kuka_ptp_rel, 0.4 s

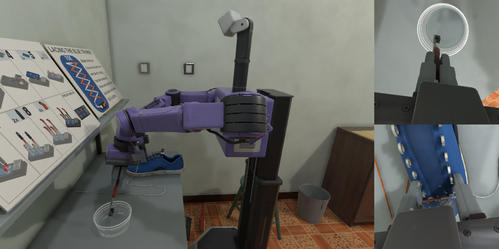R joints 89 18 81 81 -48 -104 -89, 497 -34 83, -18 -1 -98, -5 100 0, 48. L joints 140 61 37 111 -61 -79 -5, 519 325 186, 25 4 -97, -89 -37 -25, 9. Torso joints 738. Base. Camera 321 885 567, -4 -95 -31, -100 4 2

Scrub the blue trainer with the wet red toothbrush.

R: PTP_REL {A1 -0.74, A2 -0.18, A3 -0.11, A4 -0.81, A5 -0.91, A6 0.68, A7 -1.02}
R: GRIP(37.1)
L: PTP_REL {A1 -6.15, A2 -1.86, A3 -0.07, A4 -1.92, A5 -4.89, A6 6.05, A7 -0.64}
L: GRIP(0.0)
